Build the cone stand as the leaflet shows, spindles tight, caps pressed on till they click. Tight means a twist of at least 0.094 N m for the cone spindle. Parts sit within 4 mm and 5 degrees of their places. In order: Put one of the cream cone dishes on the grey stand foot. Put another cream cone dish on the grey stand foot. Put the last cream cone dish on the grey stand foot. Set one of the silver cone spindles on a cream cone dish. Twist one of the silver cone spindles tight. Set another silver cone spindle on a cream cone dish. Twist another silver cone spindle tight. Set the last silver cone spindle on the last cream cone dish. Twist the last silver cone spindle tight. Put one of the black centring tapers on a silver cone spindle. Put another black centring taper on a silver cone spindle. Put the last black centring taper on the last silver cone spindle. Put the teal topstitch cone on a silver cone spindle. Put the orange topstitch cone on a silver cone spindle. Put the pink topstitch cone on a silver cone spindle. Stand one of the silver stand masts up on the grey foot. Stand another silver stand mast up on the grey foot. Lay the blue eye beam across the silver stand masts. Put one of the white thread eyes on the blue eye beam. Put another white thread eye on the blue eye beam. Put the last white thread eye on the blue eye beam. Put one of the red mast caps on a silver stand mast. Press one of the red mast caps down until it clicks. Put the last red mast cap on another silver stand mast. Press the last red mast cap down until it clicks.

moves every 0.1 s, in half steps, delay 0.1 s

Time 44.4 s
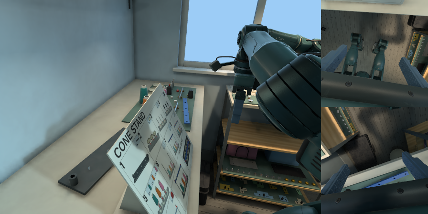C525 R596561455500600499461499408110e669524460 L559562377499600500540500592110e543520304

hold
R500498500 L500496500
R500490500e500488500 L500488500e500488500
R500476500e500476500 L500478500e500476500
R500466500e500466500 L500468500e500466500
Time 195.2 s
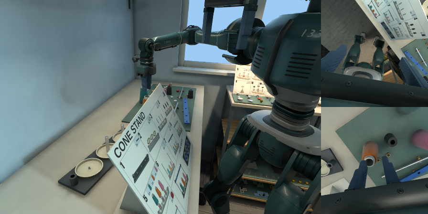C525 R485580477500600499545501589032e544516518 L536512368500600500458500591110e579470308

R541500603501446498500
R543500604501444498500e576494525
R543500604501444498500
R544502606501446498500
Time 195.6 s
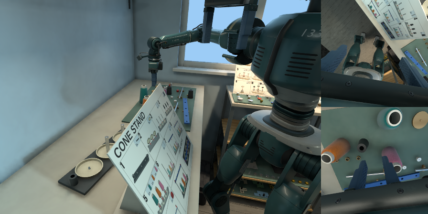C525 R494580499500600500506500600032e561514525 L536512368500600500458500591110e579470308

R544502606500446497500
R543500607500444497500e560496506
R541500606500444500500e550498503
R541500603500446500500e546502502
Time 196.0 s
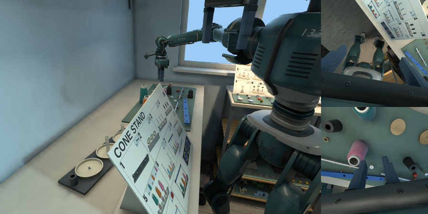C525 R503580522500600499467501594032e575512527 L536512368500600500458500591110e579469308

R543500604501446498500
R543502604500446497500
R543502604500444497500
R543502604500444500500e513508500
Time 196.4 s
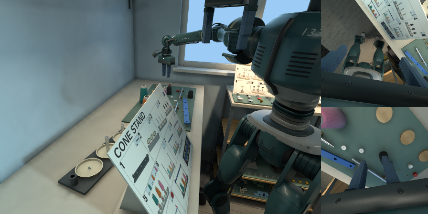C525 R512581544500600499433501574032e583512527 L536512368500600500458500591110e579469308

R541508600500446500500e508514499
R535532585501454498500
R528556566501464498500
R516560537501480498500
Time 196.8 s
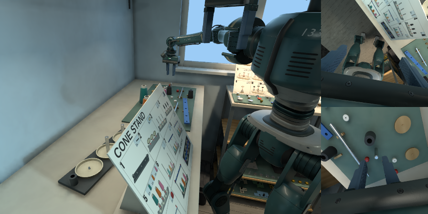C525 R521586564500600499411500546032e584515527 L536512368499600500458500591110e579469308

R504546514500492500500
R500526503
hold
hold
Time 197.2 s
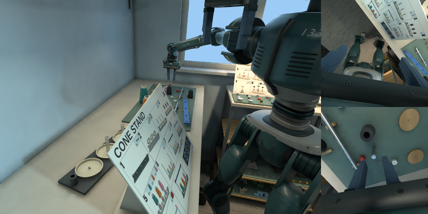C525 R522594567500600499408500540032e581517527 L536512368500600500458500591110e579469308

hold
R500518497
R498536496e493514499
R498546496e490520499
R498548499e488520498
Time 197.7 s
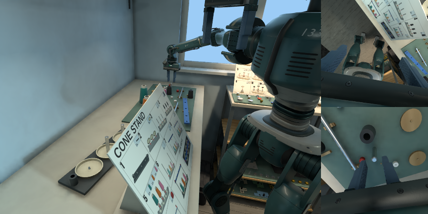C525 R522598567500600500408500540032e580519527 L536512368500600500458500591110e579469308

R500544500500498500500
R500534500
R500520500
hold
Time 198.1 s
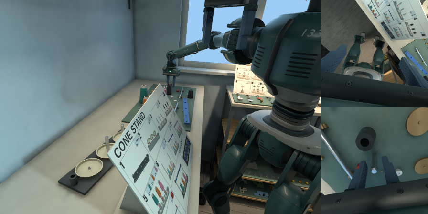C525 R522607566500600499408500539032e577522527 L536512368500600500458500591110e579470308

hold
R500498500502500501468
hold
hold
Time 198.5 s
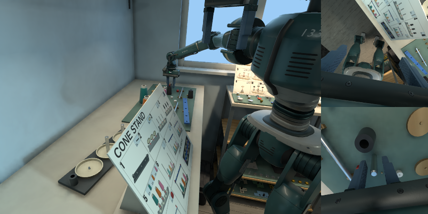C525 R521608566500600500408500539032e577522527 L536512368500600500458500591110e579469308

hold
hold
hold
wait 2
R500478500
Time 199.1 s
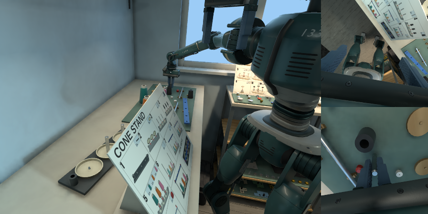C525 R521608566500600500408500539012e578522527 L536512368500600500458500591110e579470308

R498452499
R494424495498498499500
R482410490498494499500e513478500
R458418478500486500500
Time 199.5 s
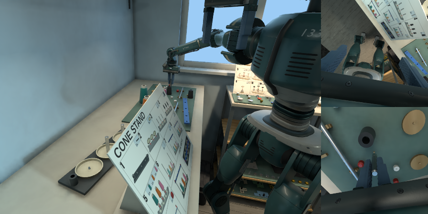C525 R521598566500600500408500539012e580519527 L536512368500600500458500591110e579470308

R434436463500476500500
R414464450500468497500
R406488447500466497500
R405502445500464500500
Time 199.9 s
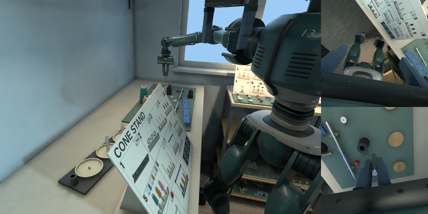C525 R509584559500600500403500523012e575515527 L536512368500600500458500591110e579470308

R407506445499464502500
R409506441499462502500
R411506435500462500500
R415506430500462500500
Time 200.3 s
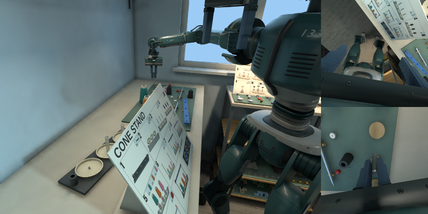C525 R491585549500600499400500500012e558516524 L536512368499600500458500591110e579470308

R417504427500460500500
R423504424500460500500
R428506421500460500500
R429506416500458500500
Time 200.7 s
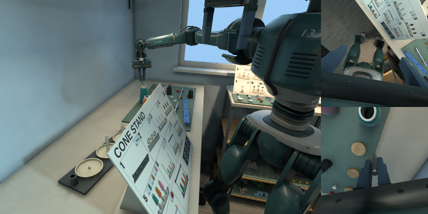C525 R473586534500600500404500471012e543517517 L536512368499600500458500591110e579470308

R433506415500458500500e440500460
R440506410500458500500e445496456
R444504405499458502500
R452506402500458500500
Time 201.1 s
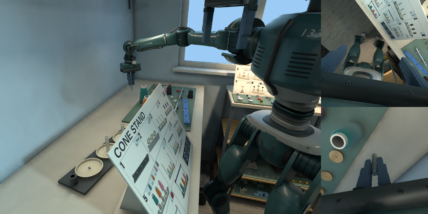C525 R457587513500600500420500440012e530518508 L536512368500600500458500591110e579469308

R456506400500458500500
R463506398500458500500
R467506396499458502500
R474506394500458500500
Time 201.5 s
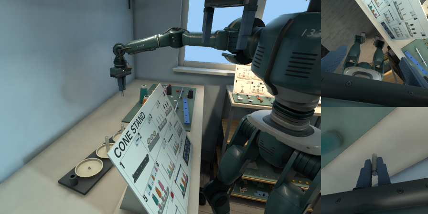C525 R447588492500600500442500418012e521519498 L536512368500600500458500591110e579469308

R479504395498460499500
R484504392498460499500
R491504390500460500500
R497506390500462500500
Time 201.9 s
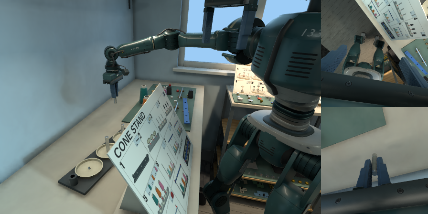C525 R443589469500600500470500405012e514520488 L536512368500600500458500591110e579469308

R500506392499462502500e475498452
R500506398500464500500
R501502403500466500500
R501502425498474499500
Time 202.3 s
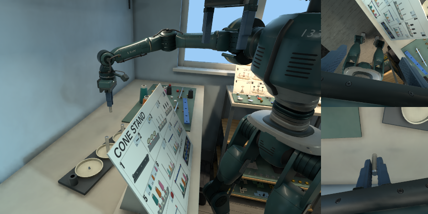C525 R442590446500600500498500400012e508520477 L536512368500600500458500591110e579470308

R501502449498482499500
R499502476
hold
R500500500
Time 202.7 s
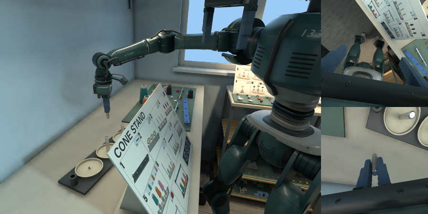C525 R442591434500600500512500401012e506521470 L536512368500600500458500591110e579470308

hold
R500496500
R499478502
R499458502
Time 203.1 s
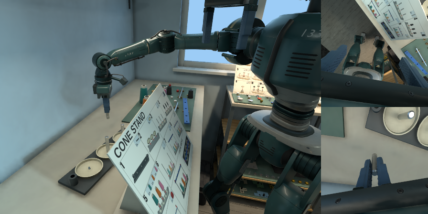C525 R442591434500600500512500401012e506521470 L536512368500600500458500591110e579470308

R500452500
R500458500
R500476500
R500492500
